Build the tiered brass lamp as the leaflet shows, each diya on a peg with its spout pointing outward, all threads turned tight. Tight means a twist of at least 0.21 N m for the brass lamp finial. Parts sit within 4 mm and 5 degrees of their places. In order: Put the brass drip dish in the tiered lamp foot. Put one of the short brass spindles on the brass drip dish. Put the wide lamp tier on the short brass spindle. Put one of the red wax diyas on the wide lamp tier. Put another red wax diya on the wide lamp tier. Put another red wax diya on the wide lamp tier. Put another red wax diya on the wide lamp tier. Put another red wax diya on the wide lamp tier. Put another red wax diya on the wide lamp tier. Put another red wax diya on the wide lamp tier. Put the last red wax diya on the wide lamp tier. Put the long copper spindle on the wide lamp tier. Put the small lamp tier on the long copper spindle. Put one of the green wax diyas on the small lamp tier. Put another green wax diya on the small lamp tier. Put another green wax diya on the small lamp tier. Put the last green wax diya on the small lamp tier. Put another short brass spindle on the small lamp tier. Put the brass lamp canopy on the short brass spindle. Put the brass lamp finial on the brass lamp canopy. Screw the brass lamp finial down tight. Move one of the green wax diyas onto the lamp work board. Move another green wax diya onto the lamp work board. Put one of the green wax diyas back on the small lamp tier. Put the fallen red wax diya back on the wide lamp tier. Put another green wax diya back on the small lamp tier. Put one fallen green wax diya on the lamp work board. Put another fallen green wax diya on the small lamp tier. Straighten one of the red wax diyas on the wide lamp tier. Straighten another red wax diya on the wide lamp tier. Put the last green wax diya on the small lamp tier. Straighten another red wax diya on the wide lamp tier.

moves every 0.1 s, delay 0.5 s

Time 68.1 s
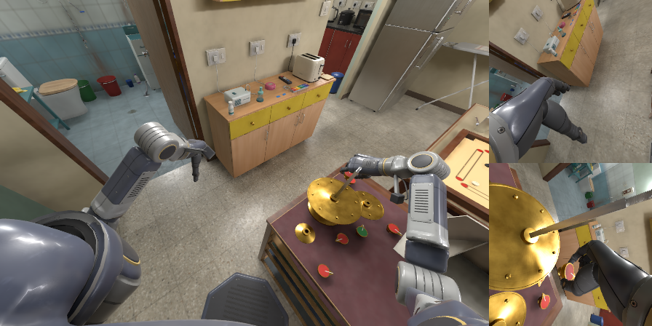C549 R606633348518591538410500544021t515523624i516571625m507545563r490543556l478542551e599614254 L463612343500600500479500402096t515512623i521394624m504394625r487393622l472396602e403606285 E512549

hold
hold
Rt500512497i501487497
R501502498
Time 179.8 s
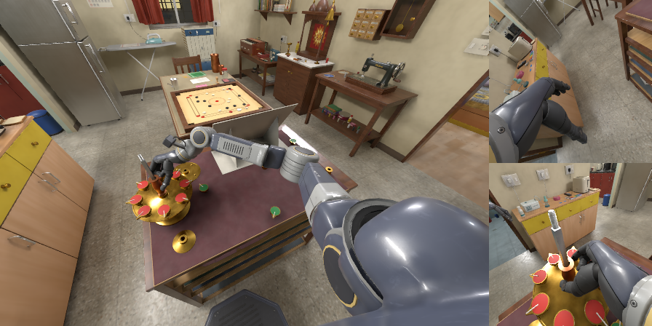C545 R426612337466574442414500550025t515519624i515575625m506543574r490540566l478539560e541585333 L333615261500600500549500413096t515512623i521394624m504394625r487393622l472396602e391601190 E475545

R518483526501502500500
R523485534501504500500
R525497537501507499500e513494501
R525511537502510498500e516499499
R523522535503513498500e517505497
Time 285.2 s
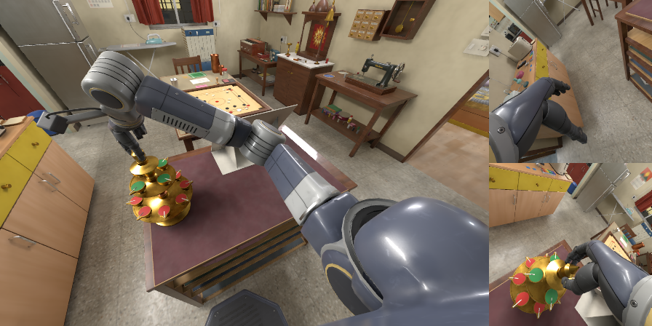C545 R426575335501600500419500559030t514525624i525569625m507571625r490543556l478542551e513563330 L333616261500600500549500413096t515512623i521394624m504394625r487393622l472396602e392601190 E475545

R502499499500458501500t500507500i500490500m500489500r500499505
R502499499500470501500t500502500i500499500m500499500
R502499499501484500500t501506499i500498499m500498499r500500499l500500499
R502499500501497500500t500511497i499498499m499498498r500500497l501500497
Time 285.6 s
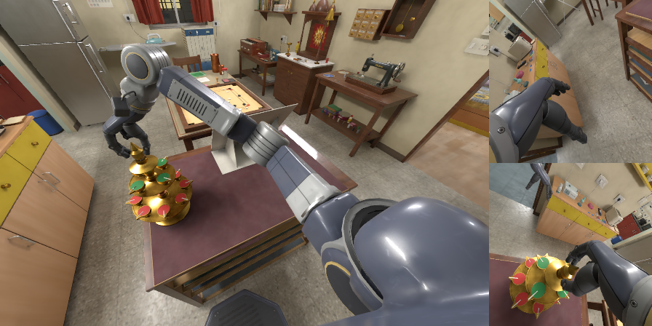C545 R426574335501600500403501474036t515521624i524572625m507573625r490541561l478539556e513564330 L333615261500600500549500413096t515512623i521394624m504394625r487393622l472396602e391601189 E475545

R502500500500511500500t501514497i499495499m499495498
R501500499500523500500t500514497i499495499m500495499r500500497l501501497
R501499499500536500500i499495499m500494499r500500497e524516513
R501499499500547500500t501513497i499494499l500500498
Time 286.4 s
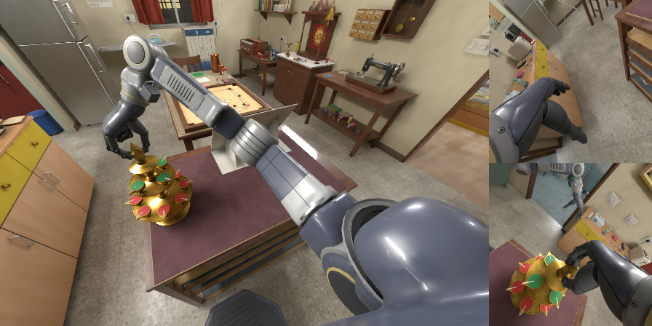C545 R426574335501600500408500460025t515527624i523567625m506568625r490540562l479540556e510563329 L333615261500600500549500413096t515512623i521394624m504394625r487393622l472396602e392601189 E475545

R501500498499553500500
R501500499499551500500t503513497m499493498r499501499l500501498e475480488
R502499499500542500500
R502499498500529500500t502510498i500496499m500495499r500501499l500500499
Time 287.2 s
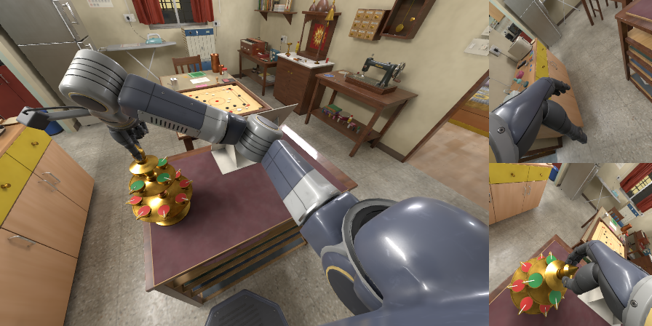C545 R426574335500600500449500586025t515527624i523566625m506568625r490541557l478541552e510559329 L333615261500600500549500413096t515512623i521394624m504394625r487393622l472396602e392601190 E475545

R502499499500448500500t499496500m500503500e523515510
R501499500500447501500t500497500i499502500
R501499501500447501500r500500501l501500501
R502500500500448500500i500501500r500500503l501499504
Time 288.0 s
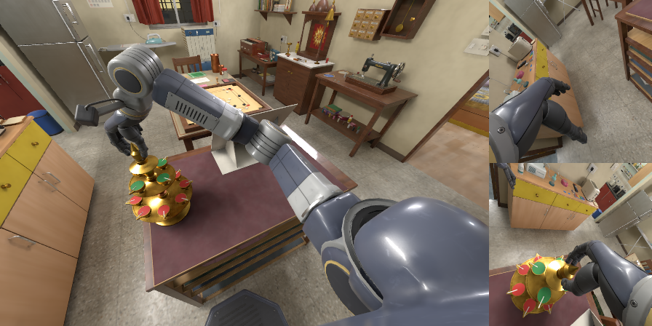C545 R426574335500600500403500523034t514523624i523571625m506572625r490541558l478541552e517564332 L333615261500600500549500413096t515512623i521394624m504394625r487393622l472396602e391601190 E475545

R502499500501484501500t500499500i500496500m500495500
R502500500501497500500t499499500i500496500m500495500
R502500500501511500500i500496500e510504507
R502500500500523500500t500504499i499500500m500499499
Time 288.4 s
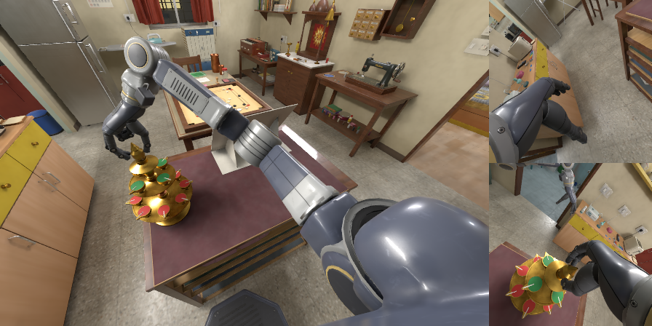C545 R426574335500600499417500445031t515524624i524569625m506569625r491540564l478539558e507561327 L333615261500600500549500413096t515512623i521394624m504394625r487393622l472396602e392601189 E475545

R503500500500537500500t501510498i499499499m500498498r500501499l501501499
R503500500500547500500t501515497i499496499m499495498r500500497l501501497
R503500499500551500500t501514497i500494498m499492497
R502499498499553500500i499493498m499491497r500500497
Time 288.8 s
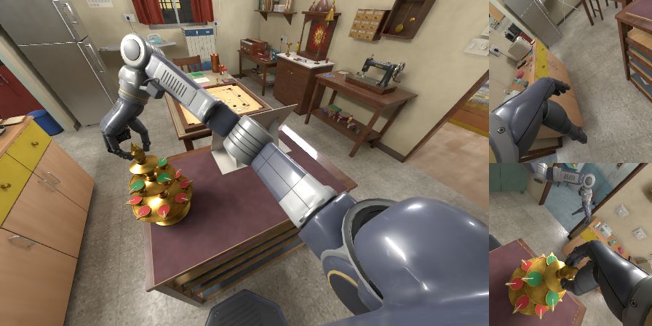C545 R426574335500600500424500435028t515522624i524565625m507565626r490540566l478539559e504558326 L333615261500600500549500413096t515512623i521394624m504394625r487393622l472396602e392601190 E475545

R501499498499553500500i499492498m500490497r500500497l500500498e504489502
R501499498500553500500l500500498
R502499498500553500500t503511497r500500497l500500498
R502499498500551500500r500500497l500501498
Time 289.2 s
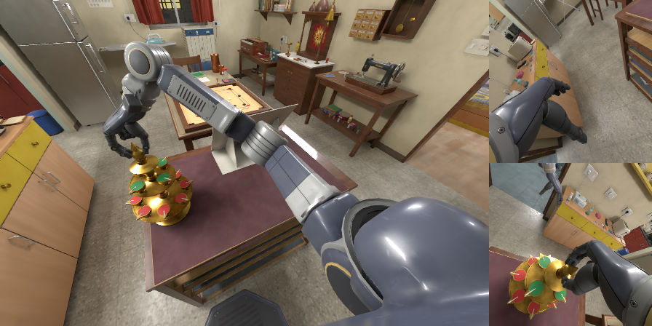C545 R426574335500600500401500488025t515526624i523566625m506567626r491540564l479540558e514564331 L333615261500600500549500413096t515512623i521394624m504394625r487393622l472396602e392601189 E475545

R502499498500542500500
R502499497500530500500r499501498l500501498
R502499497500516500500
R502499497499506499500
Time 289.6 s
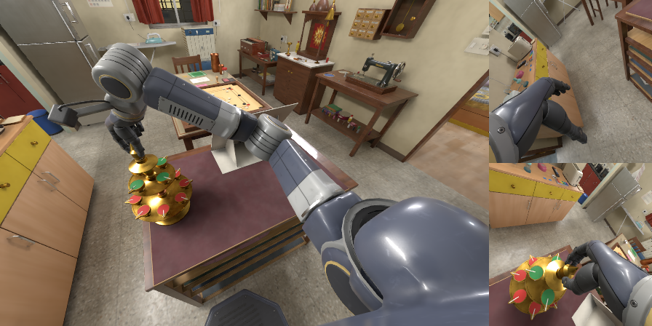C545 R426573335500600500422500562024t514527624i524565625m506567626r491540561l479540555e516560332 L333614261500600500549500413096t515512623i521394624m504394625r487393622l472396602e391601189 E475545

Rr500501499l500501498
hold
R502499497500498500500t502508498i499494498m500493497l500500499
R502499497500489500500t501503499i500498499m500497499l500500501e508501505
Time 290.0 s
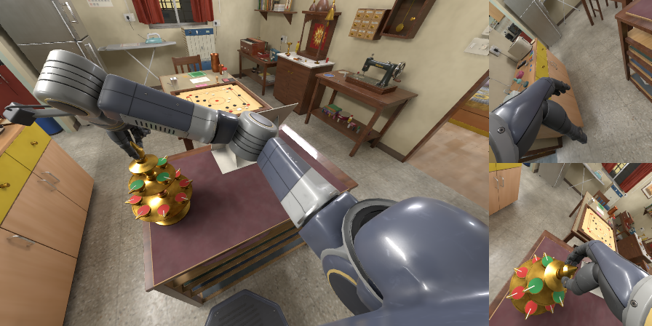C545 R426573335499600501467499594024t515527624i524565625m506566626r490541558l478541552e506555326 L333614261500600500549500413096t515512623i521394624m504394625r487393622l472396602e392601189 E475545

R502499497499477499500t500499500i500501500m500501500r500499501
R502500497499463499500t499498500i500502500m500502500l500500501
R502500498499452499500t499496500i500503500m500503500e526516513
R502499499500447500500t499496500i500503500m500503500
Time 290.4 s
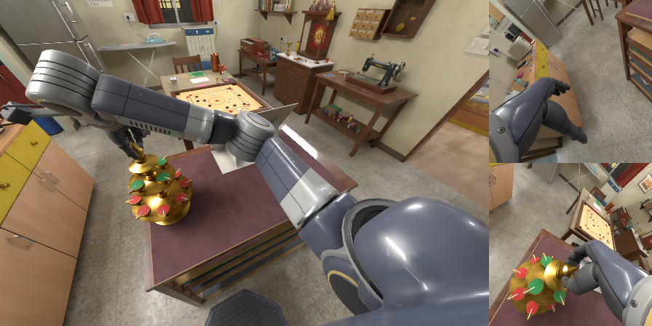C545 R426573335499600500468499595024t515527624i524565625m506566626r490541557l478542551e505555326 L333614261500600500549500413096t515512623i521394624m504394625r487393622l472396602e391601189 E475545

R502499500500447500500t500498500
R501500501500447500500
R501499501499447501500i500502500m500502499r500500502l500500501
R501499500500447501500l501497503
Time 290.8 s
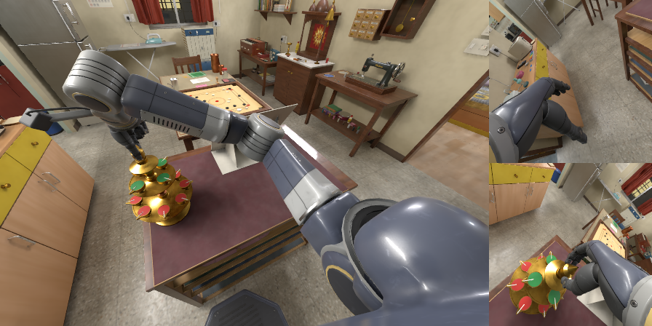C545 R426574335500600500433500574029t516525624i524568625m506569626r490541557l478542552e511558329 L333615261500600500549500413096t515512623i521394624m504394625r487393622l472396602e392601189 E475545

R501499500501449500500t500503501i500496500m500494499r500500508l501498507
R501499499501458500500t500509501m500493500
R502499499500470501500t500506500m500493500
R502499499500484501500t500499500i500495500m500495500
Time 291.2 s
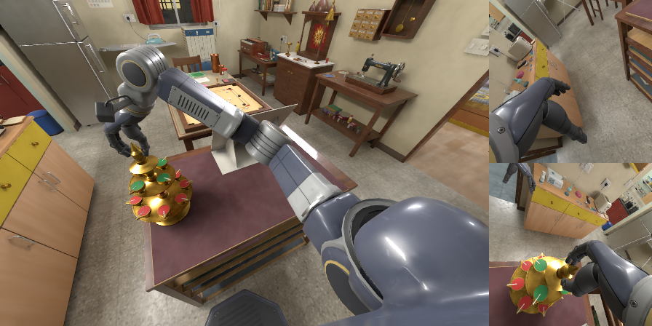C545 R426575335501600500400501504034t515522624i524571625m506572626r490540558l478541552e517565332 L333615261500600500549500413096t515512623i521394624m504394625r487393622l472396602e391601190 E475545

R502500500501497500500t499502499i500497500m500499500e498493499
R502500500501510500500t499509498i499498499m500498499
R503500500500523500500t500516497i499497499m500496498r500500497l500500498
R503500500500537500500t501518495i499495498m500493497l501500497
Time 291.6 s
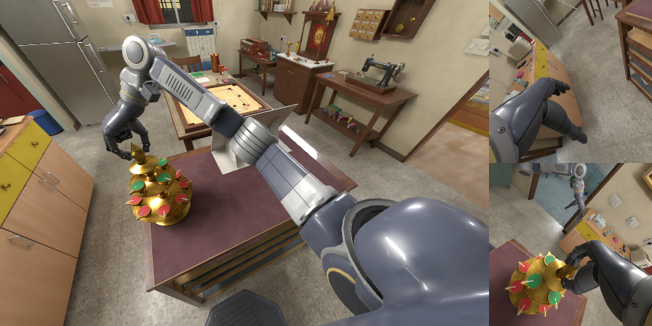C545 R426574336500600500423500437027t516525625i524567625m506567625r490540565l478539559e505558326 L333615261500600500549500413096t515512623i521394624m504394625r487393622l472396602e392601190 E475545

R502500499500547500500t502516496i499494498r500500497
R501500498500552500500i499493498m500492497r500500497l501501498e522507509
R501500498499553500500r500500497l501501498
R501499498499552501500l500500498
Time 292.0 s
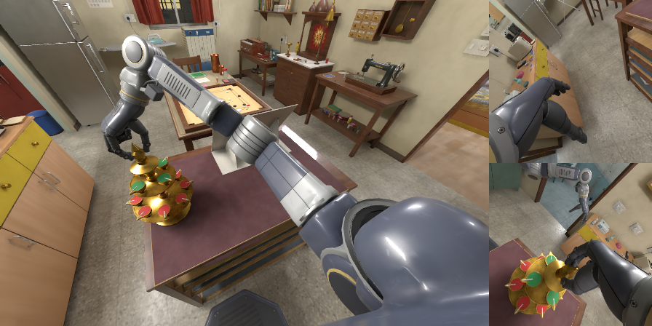C545 R426575336500600500419500442026t515525624i524566625m506566625r490540566l478539559e506558327 L333616261500600500549500413096t515512623i521394624m504394625r487393622l472396602e392601190 E475545

R501499498500552501500t503514496r500500497l500500498e491486497
R501500498500553500500
R500500498499552500500t504514496r500501497l500501498e472480487
R500499498499542500500
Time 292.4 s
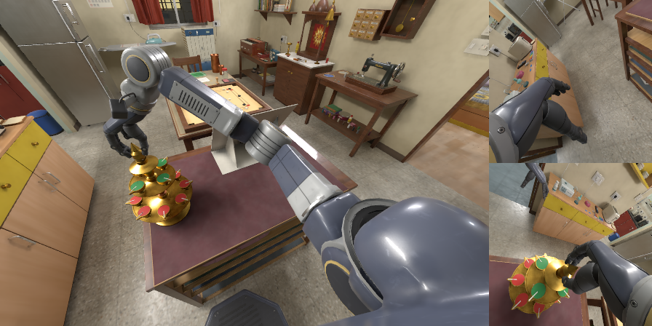C545 R426574336500600501400500508024t514527624i524566625m506567625r490540562l479540556e516564332 L333615261500600500549500413096t515512623i521394624m504394625r487393622l472396602e391601189 E475545

R501499498500528500500t503511498i499495499m500494498
R501499498500506500500t501504499i500498499m500498499r500500501
R501499498500484499500t500499500i500501500m500501500r500499501l500499501
R502500499499464499500t500498500i500502500m500502500
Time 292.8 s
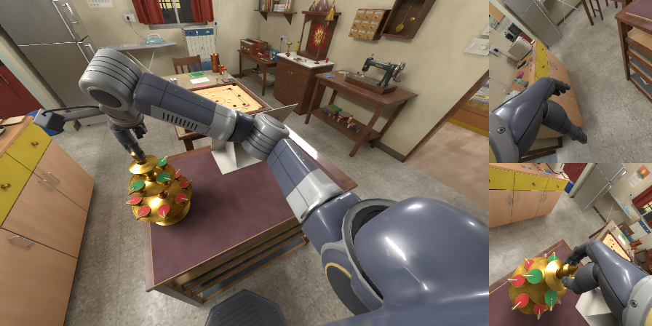C545 R426574335500600500435500576024t514527624i524566625m506567625r490540559l479540554e514559331 L333615261500600500549500413096t515512623i521394624m504394625r487393622l472396602e391601189 E475545

R502500499499452499500t500497500i500504500m500503500e527515513 Le499500500
R502499499500448500500t500496500i500504500m500503500
R502499500500447501500m500503500
R502499501500447500500i500501500r500500501
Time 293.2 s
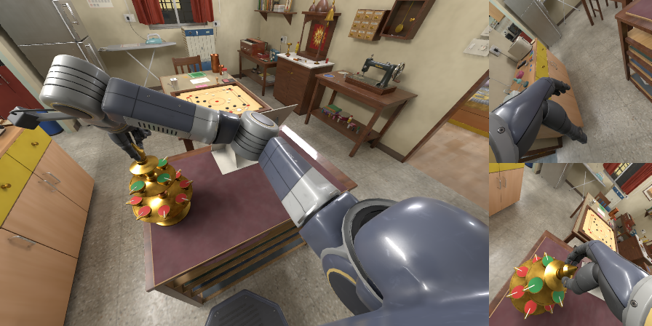C545 R426575336500600501453499588026t514526624i524567625m506568625r490541558l479541553e509556328 L333616261500600500549500413096t515512623i521394624m504394625r487393622l472396602e392601190 E475545

R502499501500448500500i500501500r500500503l501500503
R501500500500447500500r500500504l501499504e481493493
R501500500500449501500t501505500i499497500m500495500r500500507l500499506
R501498499500458501500i499491500
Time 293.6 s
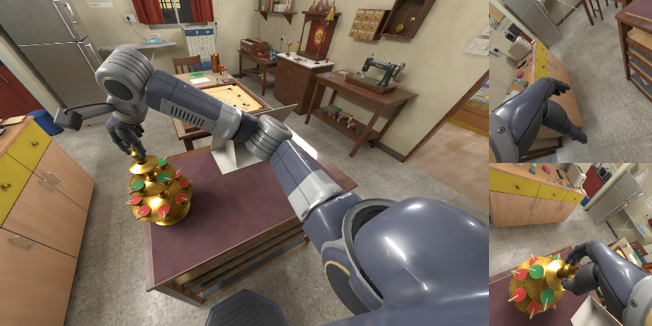C545 R426574335500600500409500542033t514523624i524571625m506571625r490540558l478540553e516561332 L333615261500600500549500413096t515512623i521394624m504394625r487393622l472396602e391601189 E475545

R502499498500469501500i499494500m500495500
R502499499501484501500t500499500i500496500m500494500
R502499500501497500500t499502500i500501500m500499500
R502500500500511500500t499507499i500497500m500498499r500500499l501500499
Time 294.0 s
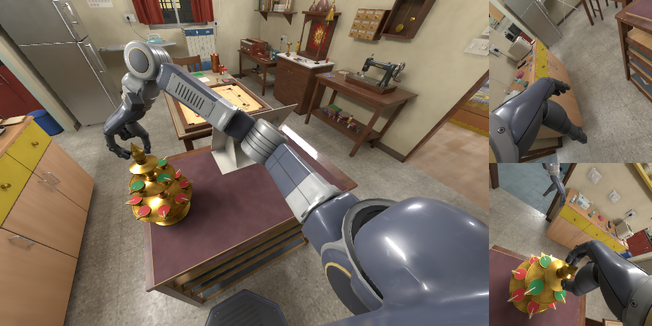C545 R426575336501600500406501465035t514522624i524572625m506572625r491540562l479539556e514563331 L333615261500600500549500413096t515512623i521394624m504394625r487393622l472396602e391601189 E475545

R502500500500523500500t500514497i499495499m500496498r500500497l501500497
R503500500500536500500t500509498i500496499m500497498e527515514 Le499500502
R502500499500547500500t502509498i499496499m500496499r500500497
R502500499500552500500t502509498m500495498r500500497l501500497
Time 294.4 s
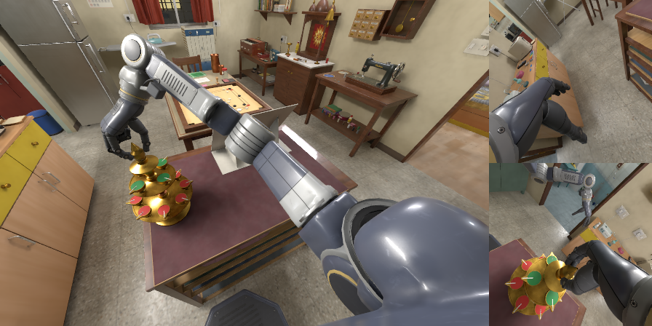C545 R426574335499600500426499433028t516523625i524566625m506566626r491540566l478539560e505557326 L333615261500600500549500413096t515512623i521394624m504394625r487393622l472396602e392601189 E475545

R502499498499553500500t502510498i499494498
R501500498499553500500t503511497i499493498m499493497r499500497
R501500498500553500500t503512497r499500497l500500498e492482497
R501499498500553500500l500500498
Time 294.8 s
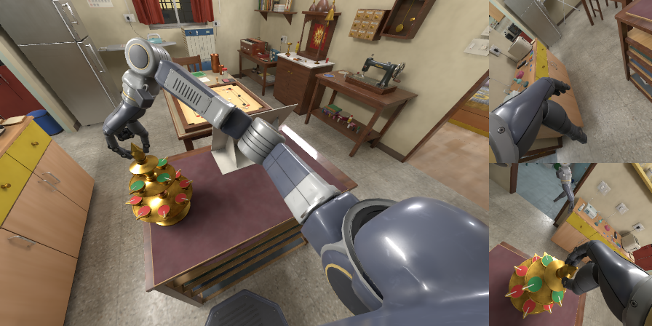C545 R426574336500600500405500469025t514526624i524566625m507567625r491540564l479539557e512562330 L333615261500600500549500413096t515512623i521394624m504394625r487393622l472396602e392601189 E475545

R501499498500551500500r500501497
R501499498500542500500l500501498
R501499498500530500500
R502499498500517500500
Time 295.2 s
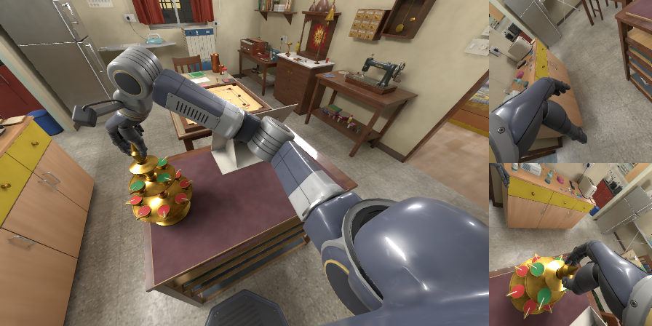C545 R426575335500600500411500545025t514526624i524565625m506566625r490540560l480539555e518562332 L333615261500600500549500413096t515512623i521394624m504394625r487393622l472396602e392601189 E475545

Rt504513497r500501499l500501499
hold
hold
R501499498499489500500t502506499i499496499m500497499e507500504
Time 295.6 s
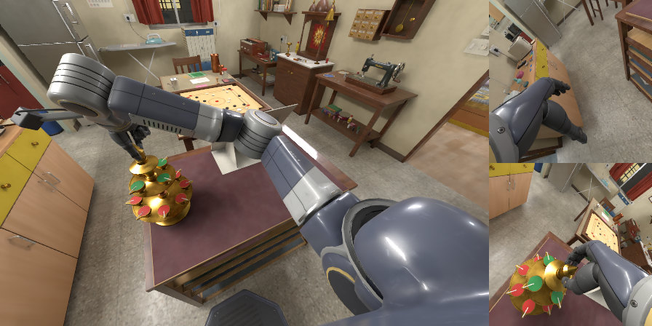C545 R426575336499600501459499591024t514526624i524565625m506566625r490540558l479540552e509555328 L333615261500600500549500413096t515512623i521394624m504394625r487393622l472396602e392601190 E475545

R501499498499476500500t499500500i500499500m500499500r500499500l500499500
R502499498500462500500t499498500i500501500m500502500
R502500499500452500500t499497500i500502500m500503500e525514513
R502500499500448500500t500496500i500503500m500504500
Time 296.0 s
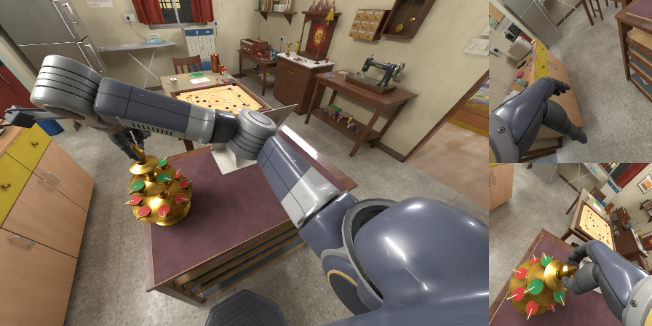C545 R426575335499600501468499595024t515527624i524566625m506566625r490541557l478541551e506554326 L333615261500600500549500413096t515512623i521394624m504394625r487393622l472396602e392601189 E475545

R502499500500448500500i500503500
R502499501500448500500m500501500
R502500501500448501500i500502500r500500503l500500503
R501500501500447501500m501501500r500499504l501499503
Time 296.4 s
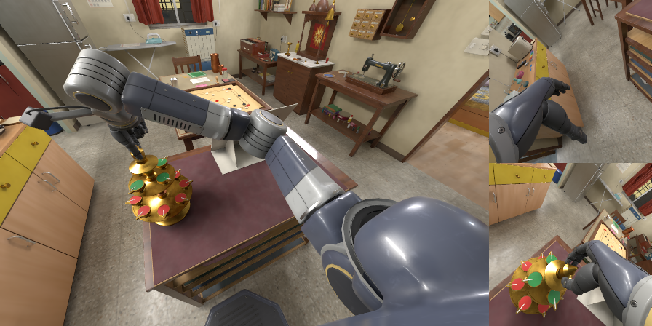C545 R426574335500600500432500573028t514525624i524568626m505568625r490540557l478540551e512556330 L333615261500600500549500413096t515512623i521394624m504394625r487393622l472396602e391601189 E475545

R501500501501449500500t501505500i500495500m501496500r500500509l501499508
R501499499501458501500
R502499499501469501500i500494500m500495500
R502499500500484500500t500499500i500495500m500495500
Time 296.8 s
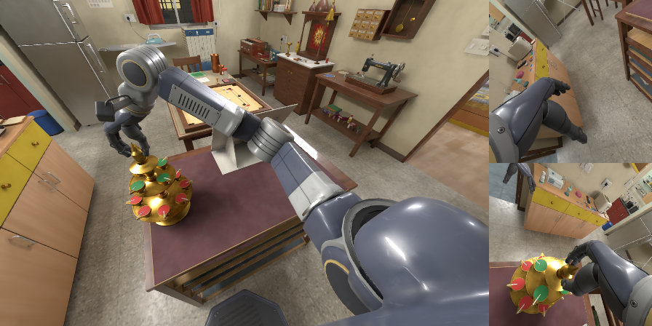C545 R426574335500600500400500494034t514522624i524571626m505571625r490540557l478540552e517564332 L333615261500600500549500413096t515512623i521394624m504394625r487393622l472396602e391601190 E475545

R502499500500497500500i500499500m500495500
R503500500501511500500t499505499i499497499m500499499e511503508
R503500500501523500500t500512498i499496499m500499499r500500498l500501498
R503500500500537500500t501516497i499493498m500497498r500500497l501500497
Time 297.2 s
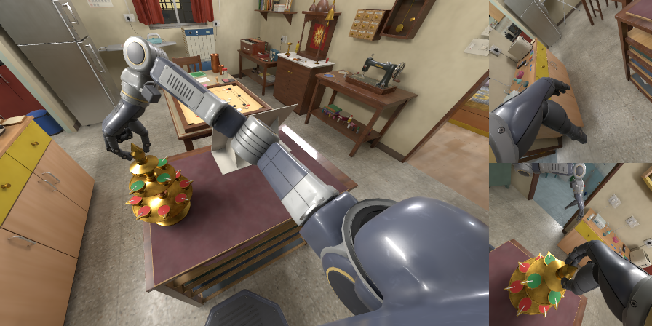C545 R426575336500600500420499440028t515524624i524567626m506568625r491540565l479539559e508560328 L333615261500600500549500413096t515512623i521394624m504394625r487393622l472396602e392601189 E475545

R503500499500547500500m500495498
R502500498500551500500t503514497i498490498m500493498r500500497l501500497
R501499498499553501500i498490497m499492497r500500497e515495506
R501500498499553501500l500500498
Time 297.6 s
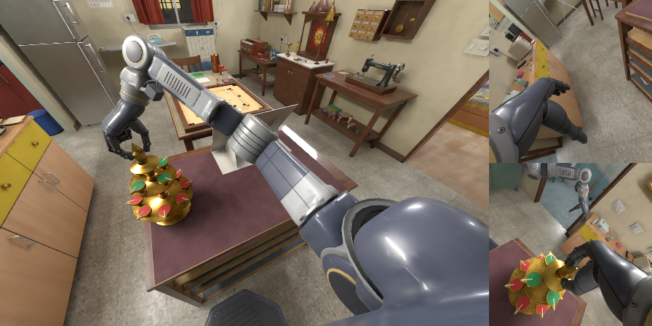C545 R426575336500600500419500442027t515524624i524566626m506566625r490540566l479539559e507558327 L333616261500600500549500413096t515512623i521394624m504394625r487393622l472396602e392601190 E475545

R501500498500553500500t504514496r499500497l500500498
R501500498500553500500m500493498l500500498
R501499498500551500500
R501499498500542500500r500501498l500501498e473484486
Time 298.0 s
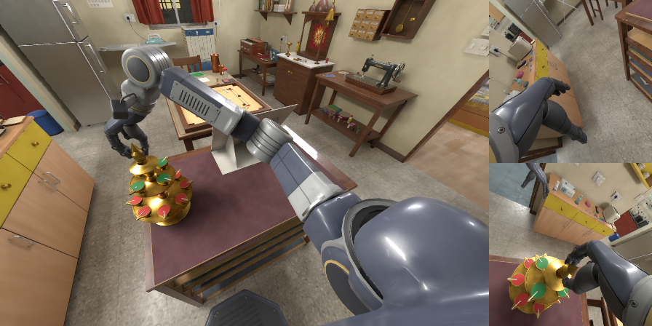C545 R426575336500600500400500507024t514527624i524566626m507567625r491540562l479539556e517563332 L333615261500600500549500413096t515512623i521394624m504394625r487393622l472396602e392601189 E475545

R501499498500529500500t503511497i499493498m500495498
R501499498500506500500t501504499i500498499m500498499r500500499l501500500
R501499498499483500500t500499500i500501500m500501500r500499501l500499501
R502500498499464499500t500498500i500502500m500502500
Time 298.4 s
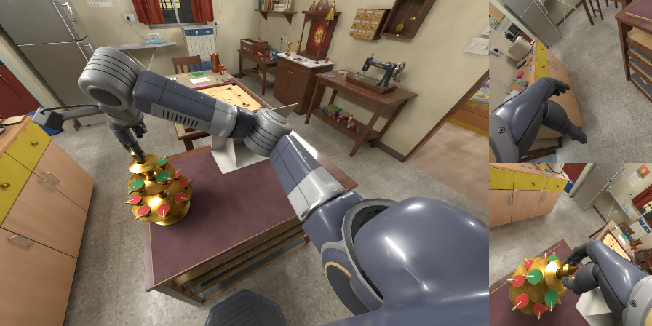C545 R426574336500600500442500581024t514527624i524565626m506566625r490540559l479539553e512555330 L333614261500600500549500413096t515512623i521394624m504394625r487393622l472396602e391601189 E475545

R502500499500452499500t500497500i500503500m500503500e527515513
R502499499500448500500t500496500i500504500m500504500
R502499500500448501500i499505500m500504500r500500503l501500502
R502500501500448500500t501498500l500501504
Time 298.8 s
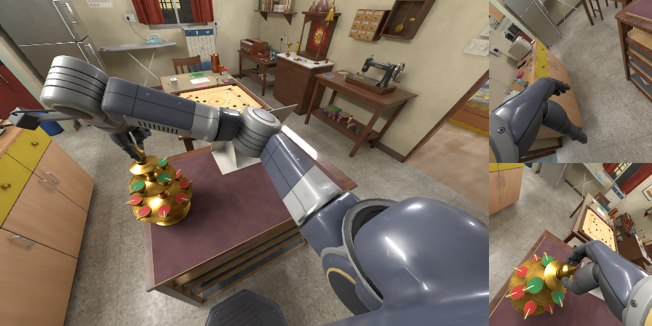C545 R426575336499600501457499590025t514526624i525566625m506566625r490540558l479540552e508553328 L333616261500600500549500413096t515512623i521394624m504394625r487393622l472396602e392601190 E475545

R501499501500447500500i499502500r500500503
R501499500500447500500r500500502l500500503
R501500500500449501500t501504500i500495500m501496500r500501504l501499503
R502499499500458501500t500506500i500494500m501490500l501499503
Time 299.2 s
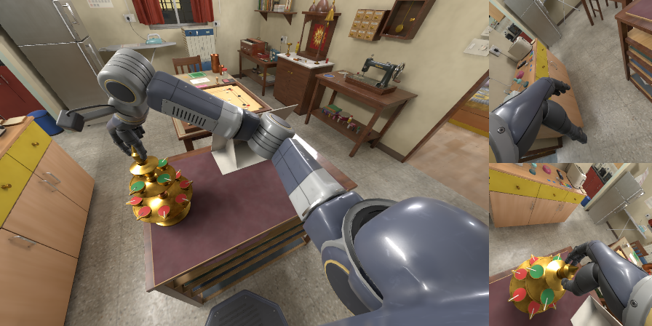C545 R426575335500600500409500542032t514523624i525570626m506570625r490540559l478539553e518560332 L333616261500600500549500413096t515512623i521394624m504394625r487393622l472396602e392601190 E475545

R502499499501469501500t500506501i500494500m500495500
R502499500501484500500t500499500i500494500m500494500
R502500500501497500500t500502499i500498499m500498499
R502500500501511500500t500507498i500497499m500496498r500500499l500500498e511505506
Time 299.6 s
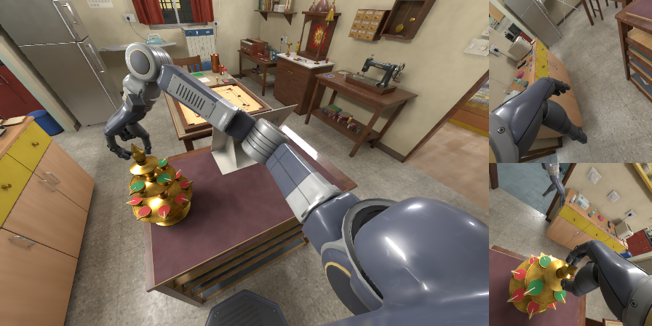C545 R426575336500600500406500465036t515522624i523573626m506573625r490540563l478540557e514563331 L333616261500600500549500413096t515512623i521394624m504394625r487393622l472396602e392601189 E475545

R503500500500523500500t500512498i499497499m500496498r500500497
R503499500500536500500t500511498l501500497
R503499499500547500500t502510498i499495499m500495499r500500497l501501497
R502499498500552500500m500494498r500500497e525504510 Le500500501
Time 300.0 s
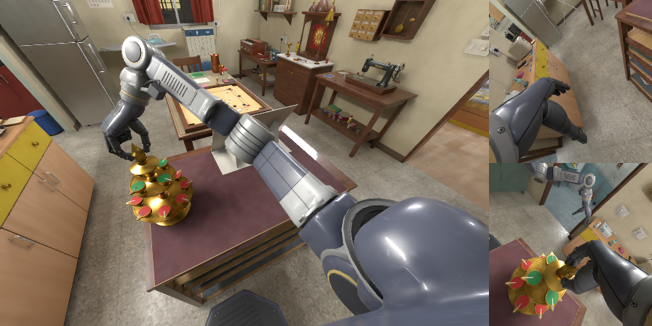C545 R426575336500600500425500433028t515524625i524566626m506566626r490540566l479539560e505557326 L333616261500600500549500413096t515512623i521394624m504394625r487393622l472396602e392601190 E475545

R502500498499553501500t502510498i499493498m499493498l501500498
R501500498500553501500t502511497m499492497r500500497l500500498
R501499498500553500500t503513497i499492498l500500498e490483496
R501499498499553500500m500492497r500501497l500500498
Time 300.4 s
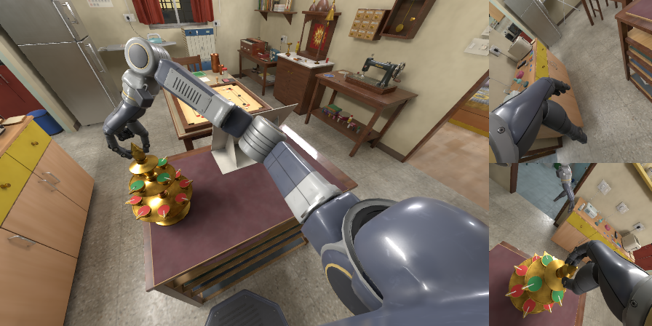C545 R426574336500600501405501469025t514526624i524567626m507566625r490540563l479539557e513561330 L333615261500600500549500413096t515512623i521394624m504394625r487393622l472396602e392601189 E475545

R501500498499551500500l500501498e472480487
R501499498500542500500r499501498
R501499498500530499500
R501499498500517499500
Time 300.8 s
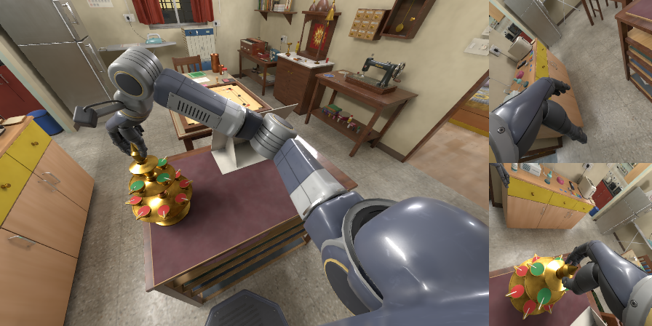C545 R426575336500600500416500554024t514527624i524566625m506566625r490540559l479540554e518558332 L333615261500600500549500413096t515512623i521394624m504394625r487393622l472396602e391601189 E475545

Rr500501499l500501499
hold
hold
R501499498500489500500t502507499i499496499m500496499
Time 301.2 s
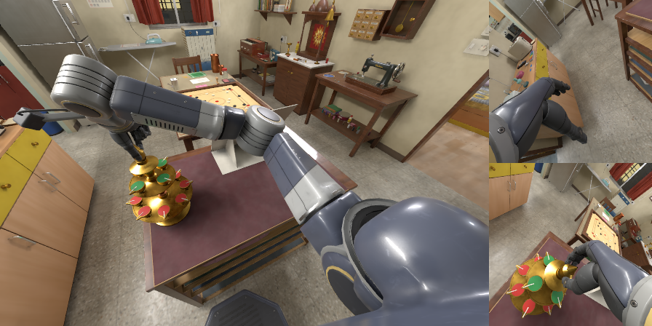C545 R426575336499600500459499591024t514526624i524566625m506566625r490541557l479540552e510553329 L333615261500600500549500413096t515512623i521394624m504394625r487393622l472396602e392601190 E475545

R501499498500476500500t499500500i500499500m500499500r500499500l500499501e518506510
R502499498500462500500t500498500i500502500m500502500
R502500498500452500500t500497500i500503500m500503500
R502500499500448500500t500496500i500504500m500504500e523518510 Le499500500
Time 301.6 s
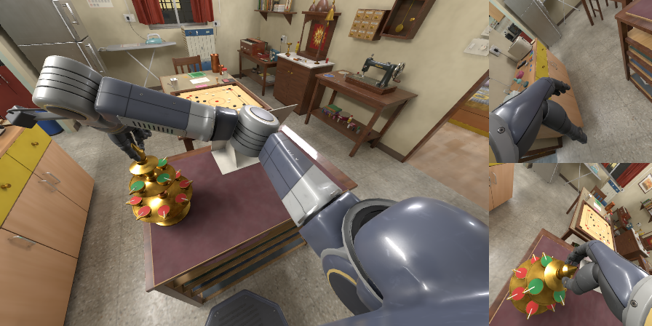C545 R426575336500600500468500595024t514526624i524566625m506566625r490542556l478541551e507552326 L333615261500600500549500413096t515512623i521394624m504394625r487393622l472396602e392601189 E475545

R502499500500448500500
R502499501500448500500m500502500
R502499501500448500500t501499500i500502500m500502500r500500503l501499502
R502500501500447500500r500499504l501498503
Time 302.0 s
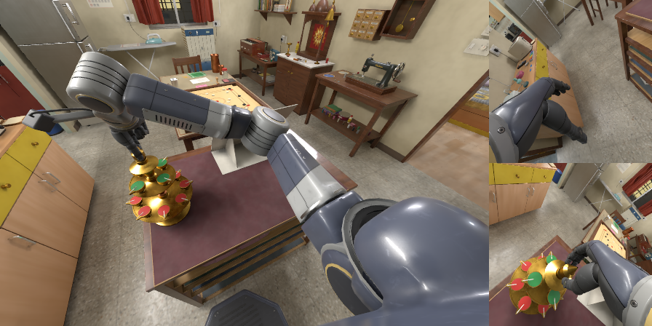C545 R426575335500600500432500573028t514525624i524568626m506568626r490541557l478541552e513554330 L333615261500600500549500413096t515512623i521394624m504394625r487393622l472396602e392601190 E475545

R501500500500449501500t501505500i500494500m500495500r500499509l501499507
R501499499501458501500i500494500
R502499499501469501500t500505500i500494500m500494500
R502499500501484500500t501500500i500495500m500494500
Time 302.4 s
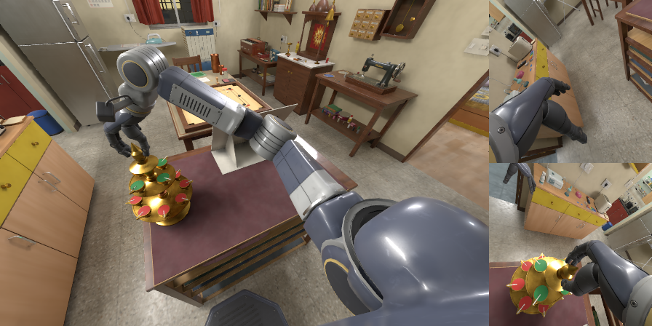C545 R426575336501600500400501494035t514521624i524571626m506571626r490541557l478540552e518562332 L333615261500600500549500413096t515512623i521394624m504394625r487393622l472396602e391601189 E475545

R502499500501497500500t500505499i499496499m500498499
R503500500500511500500t500511497i499494498m500496497r500500497l500500498e512504507
R503500500500523500500t500516496i499493498m500495497
R503500500500537500500l501500497
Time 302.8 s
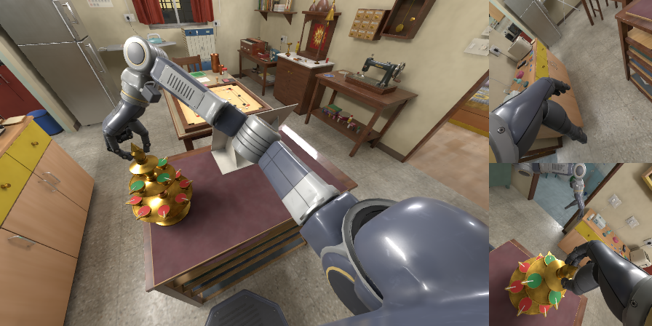C545 R426575336500600500423500436027t515525625i524567626m506567626r490540566l479539559e506557327 L333615261500600500549500413096t515512623i521394624m504394625r487393622l472396602e392601189 E475545

R502499500500547500500t502514497i499492498m500493498r500500497l501501497
R502499499500551500500t503513497r500500497e524503510
R502499499500553501500l500500498
R502499498500553501500r500500497l500500498
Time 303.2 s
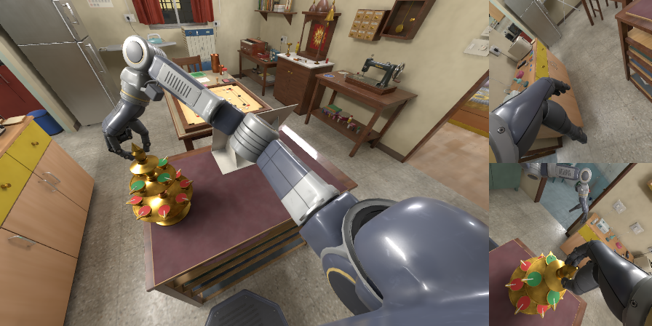C545 R426575336500600500418500442025t514526624i524565626m506566625r490540565l479539558e508557328 L333615261500600500549500413096t515512623i521394624m504394625r487393622l472396602e392601190 E475545

R501500498499553500500
R501500498499553500500e479477491
R501499498500551500500t503513497r500501498l500501498
R501499498500542500500
